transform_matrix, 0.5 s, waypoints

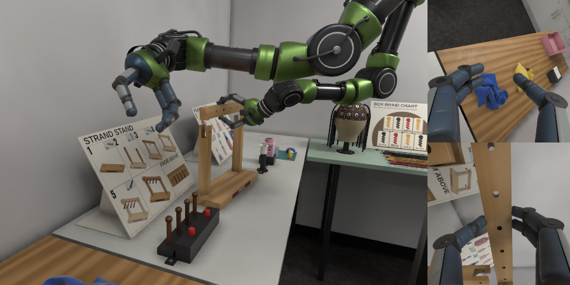R 632 20 309, 99 -17 -4, 4 -1 100, 34, tips 0 -26 145, 12 25 147, -12 25 147. L 598 525 364, -40 63 -66, 49 76 42, 45, tips 0 32 145, 12 -31 147, -12 -31 147. Base. Camera 328 928 442, 33 -91 -25, -94 -35 3
right matrix: 0.168 0.036 0.985 0.632 0.986 -0.008 -0.168 0.020 0.002 0.999 -0.037 0.309; gripper: 0.034; thumb: 0.000 -0.026 0.145; index: 0.012 0.025 0.147; middle: -0.012 0.025 0.147
left matrix: -0.773 0.493 -0.400 0.598 0.157 0.760 0.631 0.525 0.615 0.425 -0.665 0.364; gripper: 0.045; thumb: 0.000 0.032 0.145; index: 0.012 -0.031 0.147; middle: -0.012 -0.031 0.147
base: 0.000 0.000 0.000

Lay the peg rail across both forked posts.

right matrix: 0.168 -0.174 0.970 0.631 0.986 0.017 -0.168 0.019 0.013 0.985 0.174 0.303; gripper: 0.019; thumb: 0.000 -0.002 0.136; index: 0.012 0.003 0.139; middle: -0.012 0.003 0.139
left matrix: -0.773 0.492 -0.400 0.598 0.157 0.760 0.631 0.524 0.614 0.425 -0.665 0.364; gripper: 0.046; middle: -0.012 -0.030 0.146
